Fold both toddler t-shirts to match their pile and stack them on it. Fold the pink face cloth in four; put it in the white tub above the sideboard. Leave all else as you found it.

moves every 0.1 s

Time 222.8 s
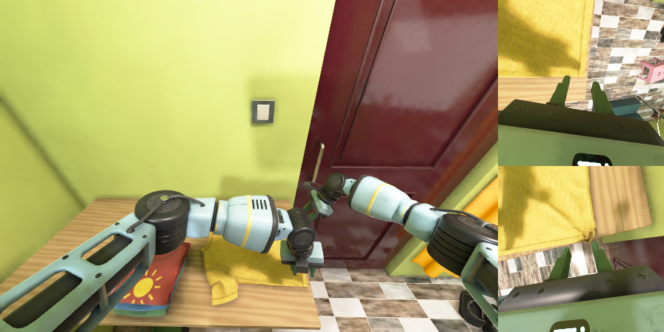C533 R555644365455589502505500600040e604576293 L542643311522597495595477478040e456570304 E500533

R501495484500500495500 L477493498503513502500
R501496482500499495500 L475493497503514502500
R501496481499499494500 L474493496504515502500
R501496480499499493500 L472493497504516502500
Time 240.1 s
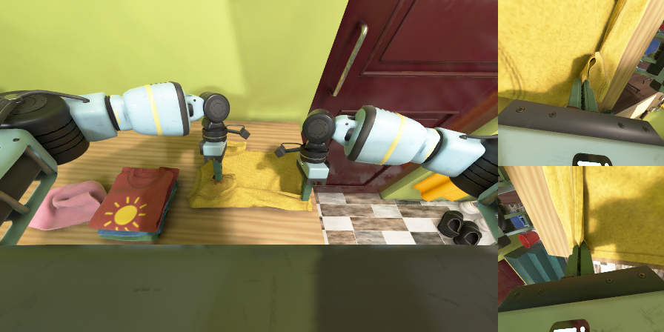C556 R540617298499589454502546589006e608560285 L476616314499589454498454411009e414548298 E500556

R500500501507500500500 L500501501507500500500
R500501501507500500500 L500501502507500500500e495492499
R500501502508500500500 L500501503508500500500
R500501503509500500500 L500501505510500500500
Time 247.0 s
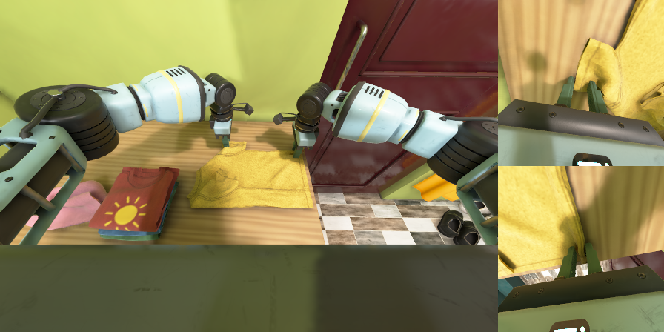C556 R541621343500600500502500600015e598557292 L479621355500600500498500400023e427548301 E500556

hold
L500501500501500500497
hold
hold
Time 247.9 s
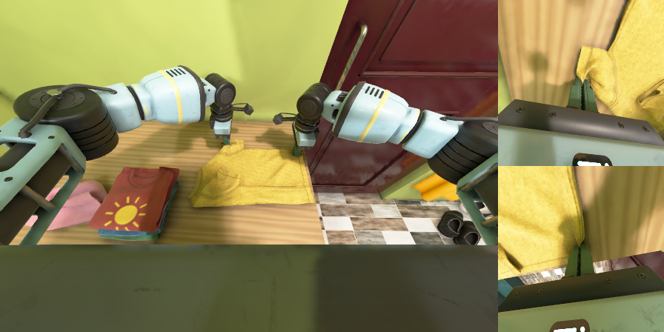C556 R541621343500600500502500600002e598557292 L479621356500600500497500400003e427548301 E500556

L500501500
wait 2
R501500501 L500498504
R501499501 L499494508
R500498501 L499490510
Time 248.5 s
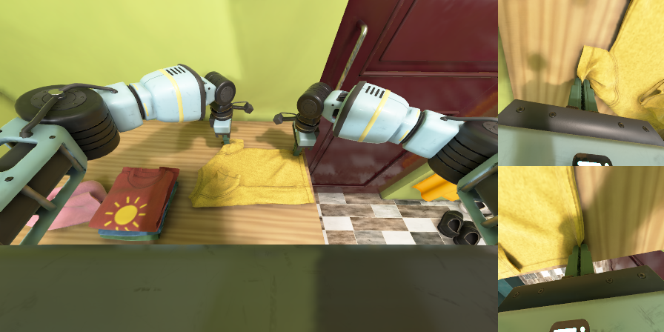C556 R541621343500600500502500600002e599557292 L479620357500600500498500400003e428548301 E500556

R500497501 L499488510
R500496501 L498487509
R500495500 L498486508
R500495500 L498484506e503489501
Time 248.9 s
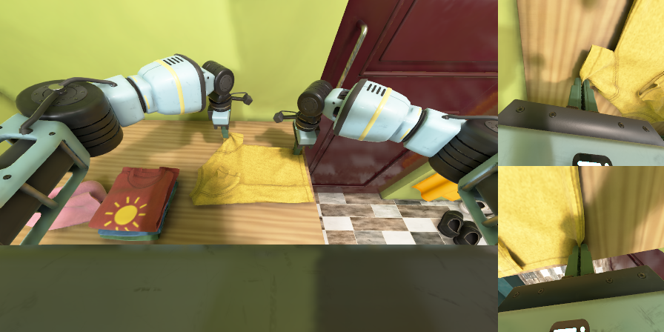C556 R541619344500600500502500600002e599556292 L478614361500600500498500400003e430546302 E500556

R500495500501500500500 L499484504501500500500
R500495499502500500500e503494500 L498483501502500500500
R500495499503500500500 L498482499503500500500
R500495498503500500500 L498482498503500500500
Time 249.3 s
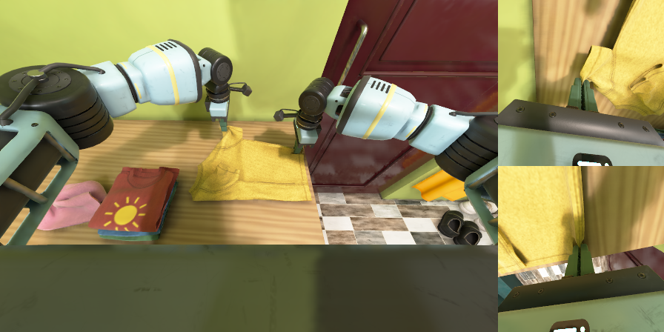C556 R541617343500600503502497600002e600554291 L478607361500600503498503400003e428541301 E500556

R500495498503500500500 L499483498503500500500
R499495498503500500500 L500484496503500500500
R499495497502500500500 L499485493
R500496496502500500500 L500487490502500500500
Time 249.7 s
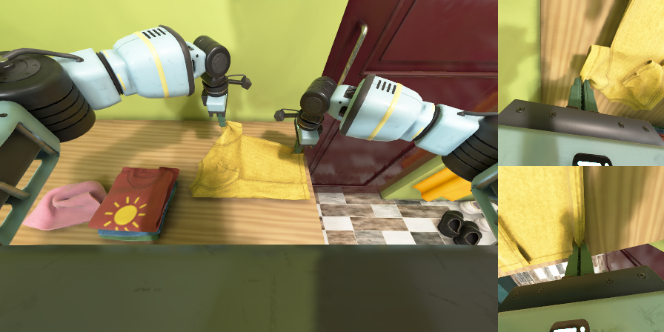C556 R541615342500600507502493600002e602553291 L477600359500600507498507400003e423536301 E500556

R500496496502500500500 L500489490502500500500
R500497497502500500500 L500490490502500500500e490489497
R499497497502499499500 L499492491502500500500
L500495494
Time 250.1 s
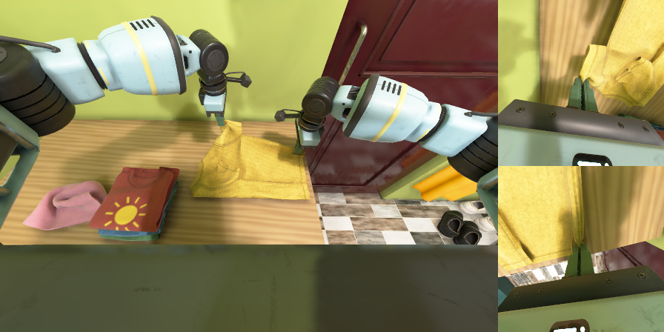C556 R541614341500600510502490599002e603553290 L477596355500599510498510401003e419532300 E500556

R500500499500500500500
hold
hold
hold
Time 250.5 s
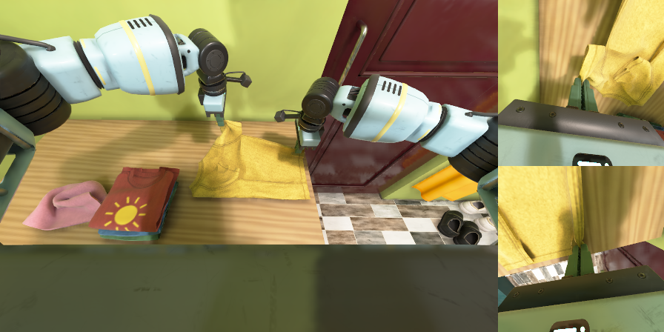C556 R541614341500600510502490599002e603553290 L477595355500599510498510401003e418532299 E500556

hold
R500499499502500500500 L499497495501500500500
R500499499503500500500 L499494490503500500500
R500498499504500500500 L499492487504500499500
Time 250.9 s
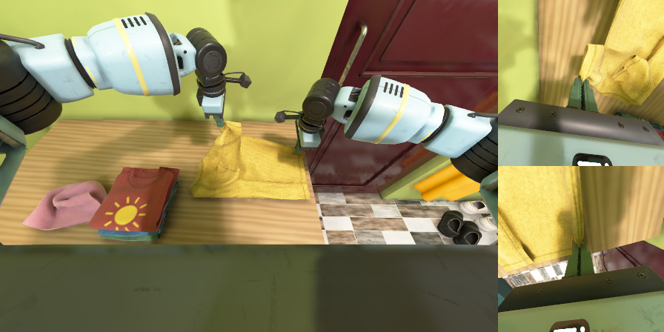C556 R541613341500599513502487599002e604553289 L477594352500599513498513401003e416531299 E500556

R499498498505500500500 L499492485504500499500
R500499498505500500500 L499493483504500500500
R500499497505500500500 L499496481505500500500
R500500497505500500500 L499499480505501500500e487491494
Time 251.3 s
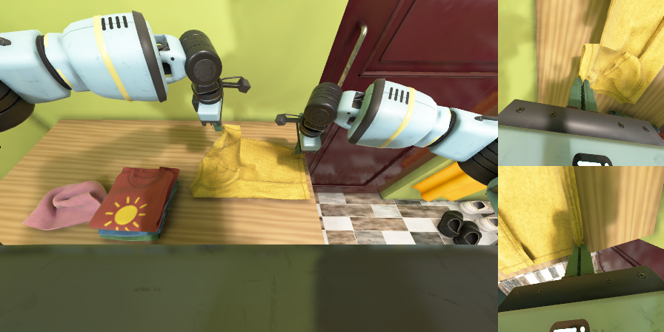C556 R541613339500598520502480598002e606553288 L476591344501598520498520402003e410528296 E500556

R500500496506500500500 L499500479505501500500e487493494
R500501496506500500500 L499503477506500500500e489496495
R500501495506500500500 L499507476506500500500
R500501495506500499500 L499508477506500500500
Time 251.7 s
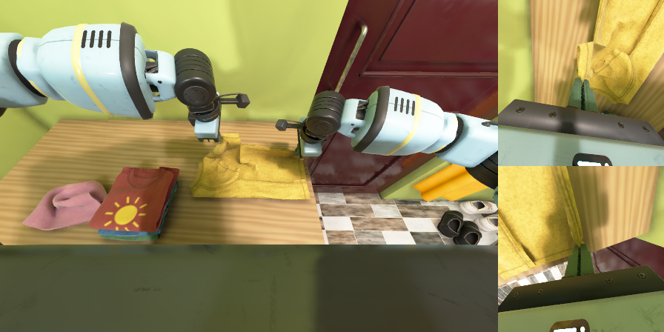C556 R541613338500596529502471596002e609553286 L476593334501596529498529404003e404526294 E500556

R500502495506500499500 L499511477505500500500
R500502496506500500500 L499513479505500500500
R500502496505500501500 L499515481505500500500
R500502495505499500500 L499517483505500500500
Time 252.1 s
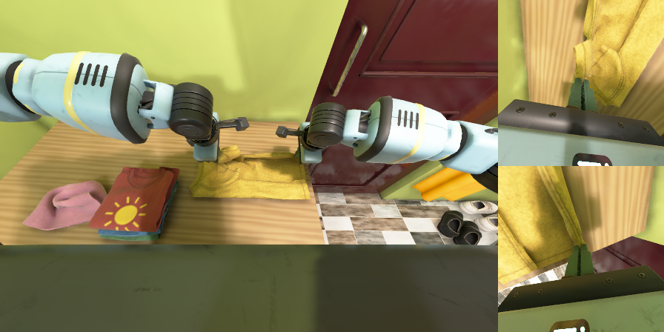C556 R541614336501593536502464593002e611554285 L475599326501593536498536407003e401528293 E500556

R500503495505500500500 L499518485505500500500e500506501
R499503496505500500500 L499519486505500500500
R499503497504500500500 L500518488505500500500
R500503498504500500500 L500517490504500500500
